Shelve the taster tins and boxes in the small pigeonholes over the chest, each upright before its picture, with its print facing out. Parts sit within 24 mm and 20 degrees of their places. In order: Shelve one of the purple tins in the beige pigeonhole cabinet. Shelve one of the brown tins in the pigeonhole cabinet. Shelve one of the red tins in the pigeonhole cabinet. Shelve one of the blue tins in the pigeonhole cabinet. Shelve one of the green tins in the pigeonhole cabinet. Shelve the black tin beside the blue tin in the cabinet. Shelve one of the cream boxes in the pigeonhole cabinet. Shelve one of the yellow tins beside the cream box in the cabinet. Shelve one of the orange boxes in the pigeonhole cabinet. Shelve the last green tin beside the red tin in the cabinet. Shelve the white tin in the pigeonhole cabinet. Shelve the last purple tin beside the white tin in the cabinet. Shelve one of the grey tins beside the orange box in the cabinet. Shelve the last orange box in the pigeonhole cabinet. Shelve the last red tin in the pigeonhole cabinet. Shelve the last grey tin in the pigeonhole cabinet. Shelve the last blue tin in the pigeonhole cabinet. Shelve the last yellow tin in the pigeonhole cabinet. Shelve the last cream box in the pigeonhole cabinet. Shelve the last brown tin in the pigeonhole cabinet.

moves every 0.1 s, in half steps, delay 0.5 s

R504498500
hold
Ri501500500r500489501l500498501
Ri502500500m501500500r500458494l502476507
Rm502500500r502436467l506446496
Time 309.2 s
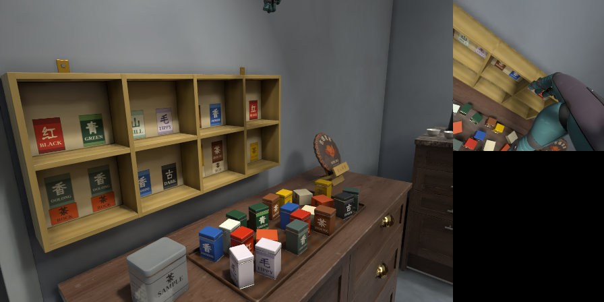C513 R539447430500600500431500573096t515488623i521606624m504606625r487607622l472604602e641387375

Rm502500500r503448447l507438468
Ri501500500r502475456l504461454
Rl502488462
hold
Rr500501495l501501494
R503502499r500500498l500500498
R503514499r500500498e500514500
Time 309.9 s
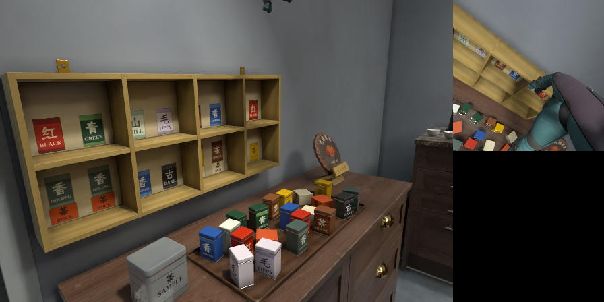C513 R539447430500600500431500573096t515488623i523606624m506606625r489543592l477551599e641387375

R503530499r500500498e500530500
R504548500r500500498e500546500
R504562500r500501499e500554500
R504564500r500501499e500556500
R504562500e500556500
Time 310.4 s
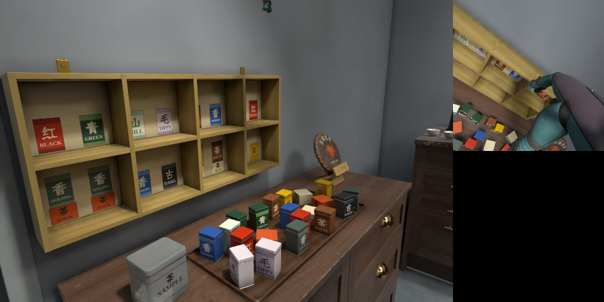C513 R539447430500600500431500573096t515488623i524605624m506606625r490540568l479539560e641387375

R503556499e500556500
R504554498e500556500
R504552498e500556500
R504554500e500556500
R504554500e500556500
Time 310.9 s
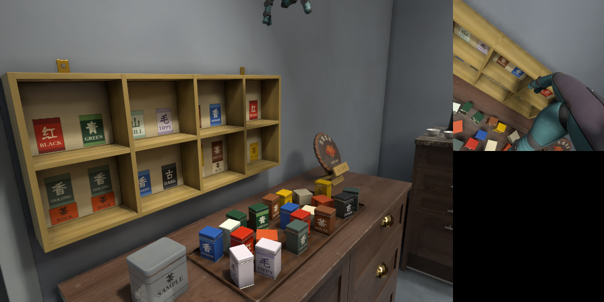C513 R539457430500600500431500573096t515488623i524605624m506606625r490540566l478539560e641395375

R504552500e500556500
R503554499e500556500
R503548499e500556500
R504538500e501554498
R504522500
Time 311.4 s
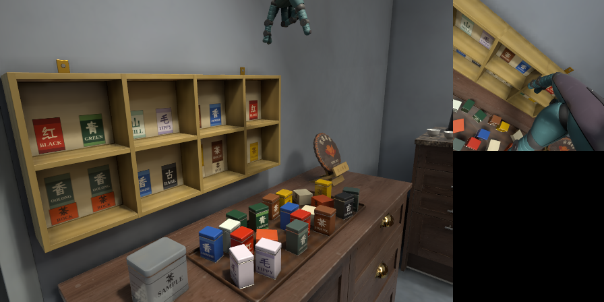C513 R539468430500600500431500573096t515488623i524605624m506606625r490540566l478539560e641406375

hold
hold
R503500499
hold
hold
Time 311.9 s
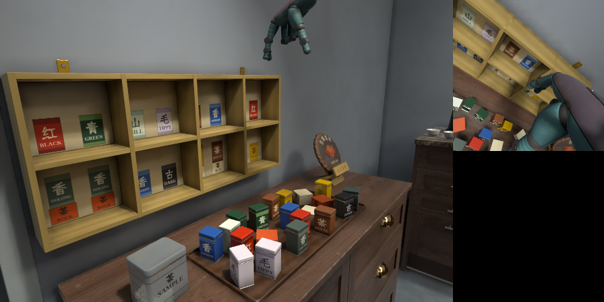C513 R539477430500600500431500573096t515488623i524605624m506606625r490540566l478539560e641417375

B500503500
B501510500
B502522501
B504535502
B505546502
B506554502
B506560503
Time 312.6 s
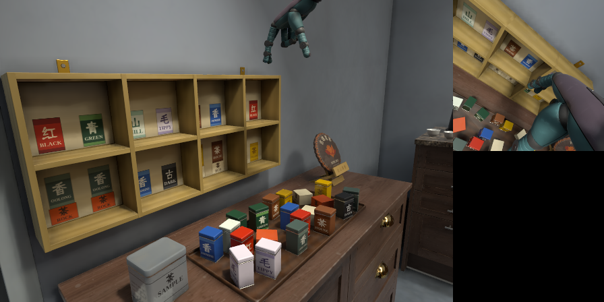C513 R539479429500600500431500573096t515488623i524605624m506606625r490540566l478539560e641419375

B506565503
B506567503
B506566503
B506562503
B506557502
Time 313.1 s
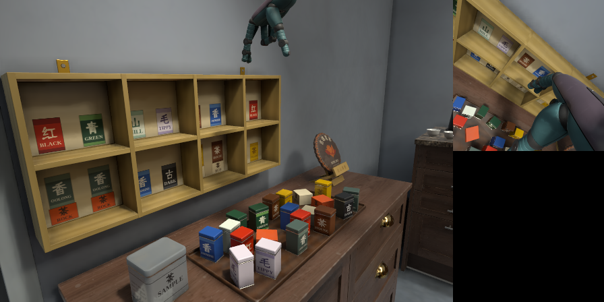C513 R524479418500600500431500572096t515488623i524605624m506606625r490540566l478539560e626419364

B505550502
B504541502
B503530502
B502518501
hold
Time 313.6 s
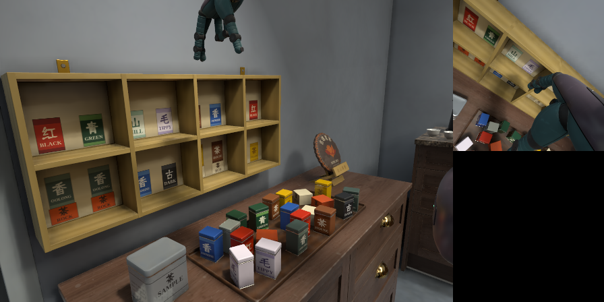C513 R497480395500600500430500572096t515488623i524605624m506606625r490540566l478539560e600419343

hold
hold
hold
hold
hold
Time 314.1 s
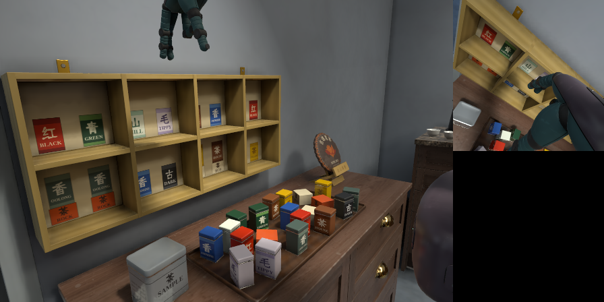C513 R481480382500600500430500571096t515488623i524605624m506606625r490540566l478539560e584419331

hold
hold
R511504502499500502500t500502501i500497501m500498500
R518514505497498505500t500512501i500485501m500488500
R535532513492496509500t500511501
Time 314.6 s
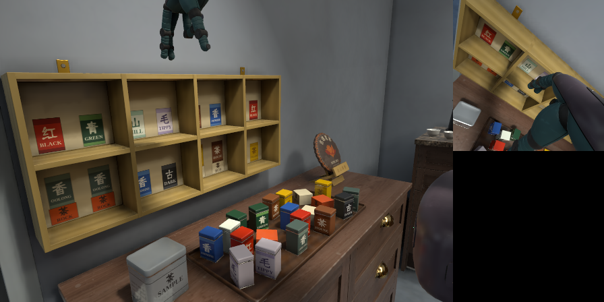C513 R481480383500600500430500571096t515488623i524605624m506606625r490540566l478539560e584419331

R550552518487494513500t500514501i500489500m500488500
R569578525482490517500t500511500m500488500
R582602531478488519500t500505500i500496500m500495500
R590622533476488523500t500505500i500496500m500495500
R594638538475490524500i500496500m500497500
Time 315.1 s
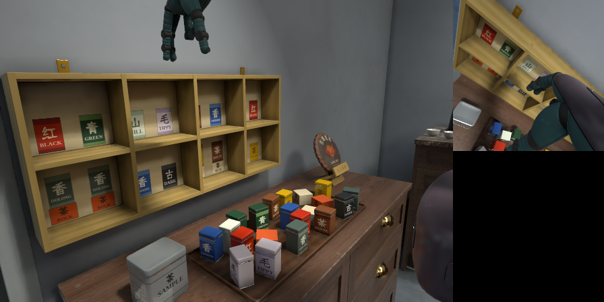C513 R482481383499600499429500571088t515495624i524596626m506599625r490540566l478539560e585419330

R592648537476490523500t500509500m500495500r500500499l501500499
R588654537476490523500t500501500m500499500r501500500l501500500
R583656534475490520500t500509499i500495499m500495499r500500499l500500499
R578660530478490519500t500497500i500499500m500501500r500500501l500500501
R573660530479490518500i500501500
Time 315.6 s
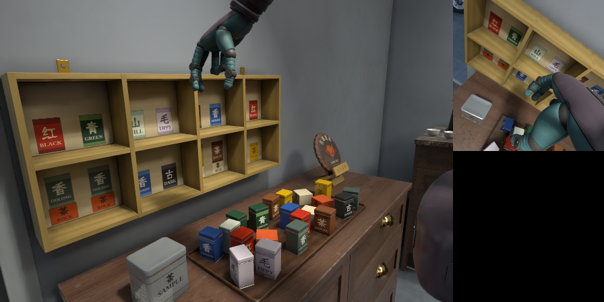C513 R495499387488598485424501565065t515507625i524587626m506587625r490540566l478539560e589419327

R570662528480490516500
R568664527480490516500
R565664525481490514500
R558658520484492514500
R550648515485492512500
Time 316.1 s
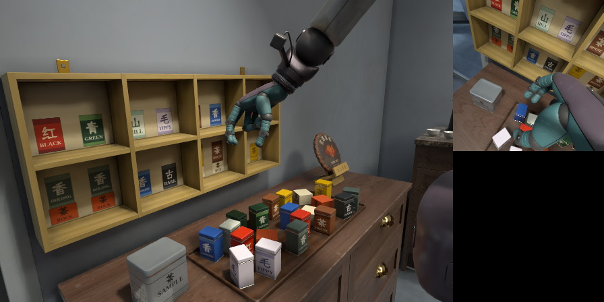C513 R511529394477592467420501560056t515513624i524583625m506583625r490540566l479539559e584421342

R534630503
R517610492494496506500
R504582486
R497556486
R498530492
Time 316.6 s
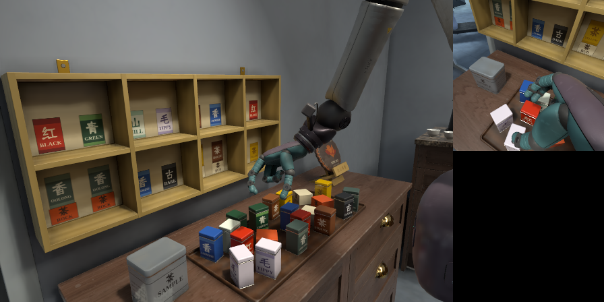C513 R523561398471584454416500554061t515509625i524585625m506585625r490540567l479539560e582437377

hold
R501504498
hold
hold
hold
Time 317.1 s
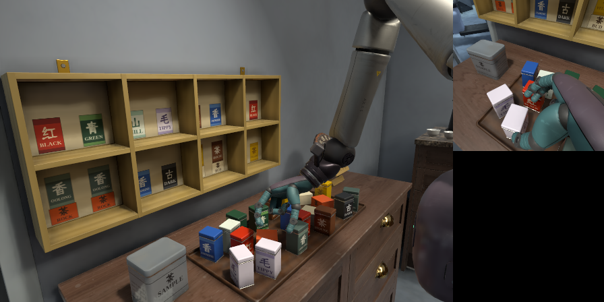C513 R526580397469581450415500552061t515509625i524585625m506585625r490540567l479539560e584455395

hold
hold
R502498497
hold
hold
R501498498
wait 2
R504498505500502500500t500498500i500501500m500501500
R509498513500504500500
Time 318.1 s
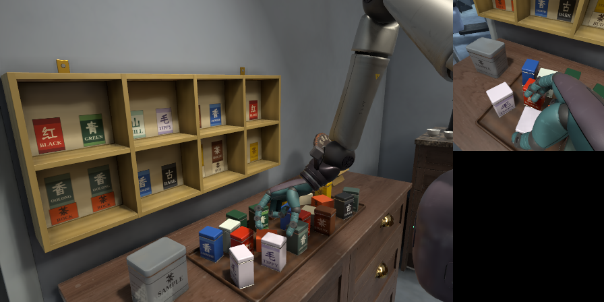C513 R526581397469581450415500553061t515509625i524585625m506585625r490540567l479539560e584456396

R516498524500506500500
R522500533500508500500
R522500533500508500500
R516500527500506500500
R511498516500504500500
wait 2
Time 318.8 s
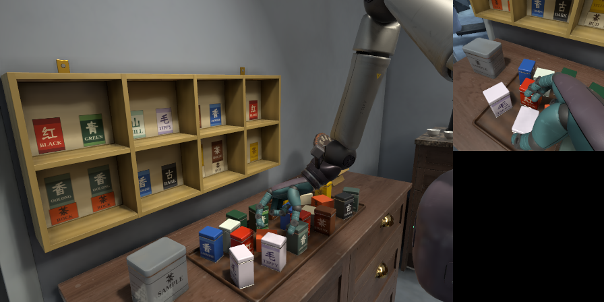C513 R527581399468581451416500554063t515507625i524586625m506586625r490540567l479539560e585456396

hold
R501500498
hold
R498502496
R495508492
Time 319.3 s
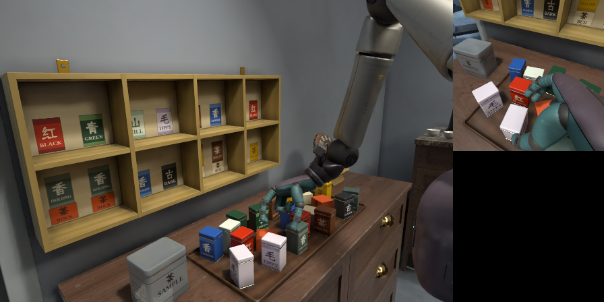C513 R530581404466581452418500557063t515507625i524586625m506586625r490540567l479539560e586457397

R494518487
R490530482
R491540480
R490544482
R494542487t500511500i500488500m500489500
R495534492
R499524494t500510500i500494500m500495500
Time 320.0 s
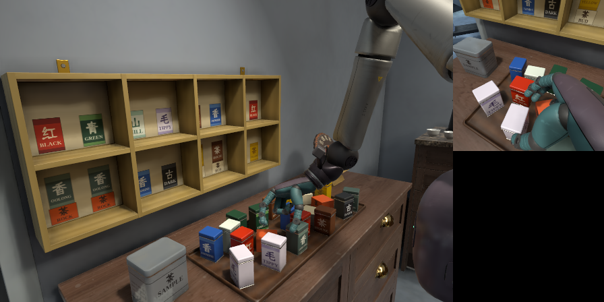C513 R529583403466581452418500557063t515507625i524586625m506586625r490540567l479539560e586458398

R499514497t500499500m500499500l500500499
Rt500506499i500497499m500497499r500500498
Rt500512498i499493499m500493498r500500497l501500497
Rt501516498i499492499m500492498
Rr500500497l501501497
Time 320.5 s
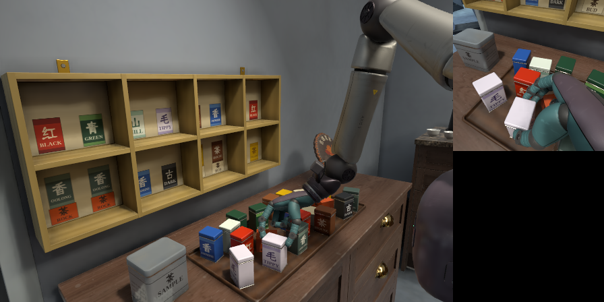C513 R528590400466581452418500557049t515514625i524578626m506578626r490540567l479539560e586465402

R501498498t501516497i499491499m500491498r500500497l501500497
R501488498r500500497
R501474498r500500497l500500498
R501448498r500500497l500500498
R502426501
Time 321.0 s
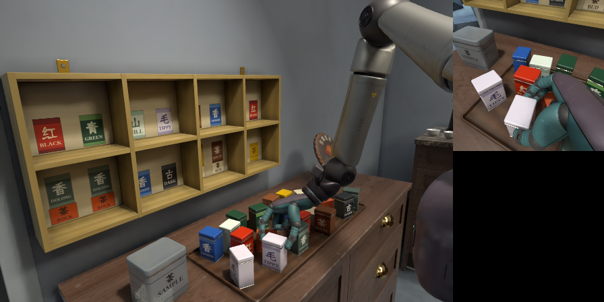C513 R527592400466581452418500557047t515515624i524577625m506577625r490540564l479539557e586467403

R507412507500504500500m500492499r500501497l500501498
R514408516500508500500
R525410532500516500500e509424442
R534412550500524500500
R542406572500536500500t500517498r499501499l500501499
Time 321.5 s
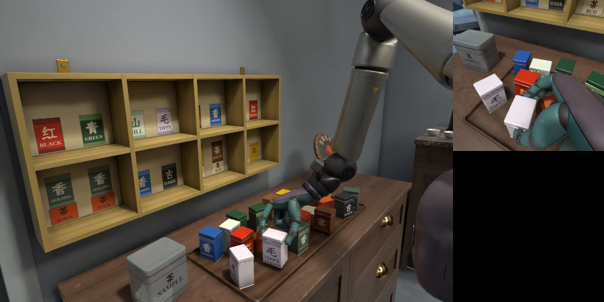C513 R527589400466581452418500557047t515514624i523576625m506577625r490540560l479540554e586464401

R546398588500548500500
R547388605500560500500
R543384615499568502500t501517498r500502499
R534384619499572502500
R526388620500574500500
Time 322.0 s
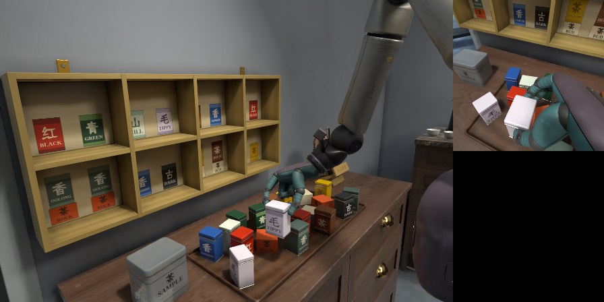C513 R530572405463581455422500563047t515514624i523577625m506577626r490541557l479541552e588448390

R518394621500576500500
R512398619502578501500
R504404616502578501500
R500410612502576501500
R497424595500566500500
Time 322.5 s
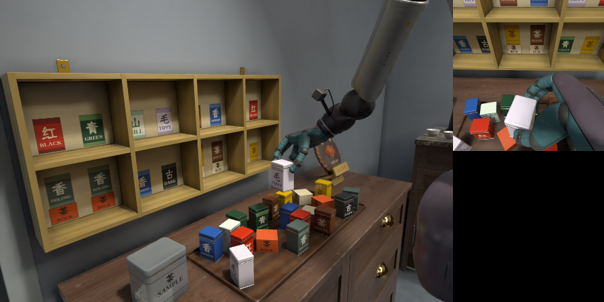C513 R538549428447581474457500590047t515514624i523576625m506577626r490543556l478542551e591435375

R496438578500556500500
R496450566501546498500e526504512
R495452561501542498500e529508518
R494448569500548500500e516512527
R490442579500556500500
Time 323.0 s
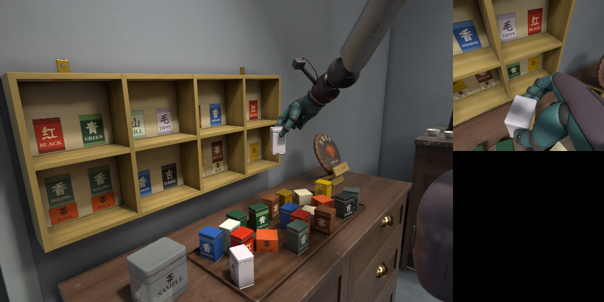C513 R540530453441581504507500600047t515515624i523576625m506577626r490543556l478542551e588428363

R485442580500558500500
R486450571500552500500
R490462553500540500500t502517498i500492499m499492498
R495474535500526500500
hold
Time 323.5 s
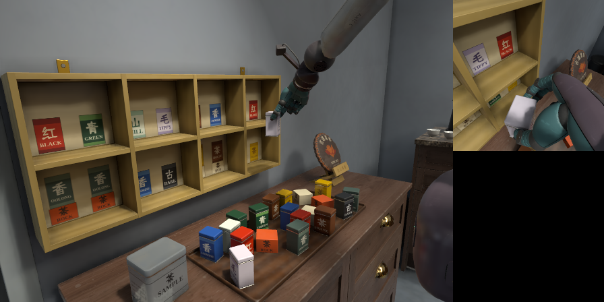C513 R539520468446581523540500592047t515515624i523576625m506577626r490543556l478542551e590428365

hold
R502496501502504501500
R501498498502502501500
hold
hold
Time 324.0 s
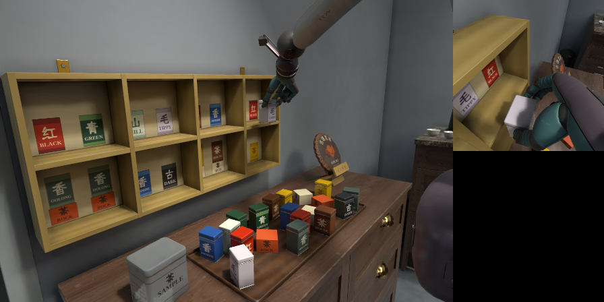C513 R537511481455581538565500576047t515515625i524577625m506577626r490543556l478542551e585432371

hold
R494498506
R484500514
R465504530500502500500
R448506545500504500500
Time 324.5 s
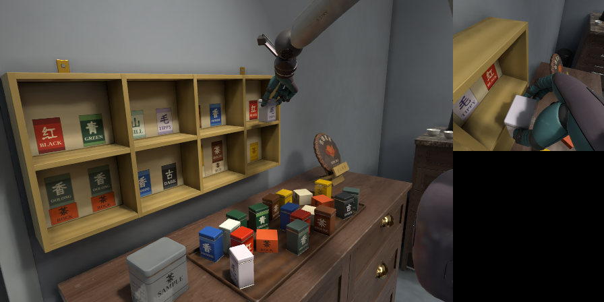C513 R537511481456581539567500575047t515515625i524577625m506577626r490543556l478542551e584432371

R437508555500506500500
R433508557
R442508551500504500500
R453506541
R468506527
R481508514t501513498i499494499m500494498
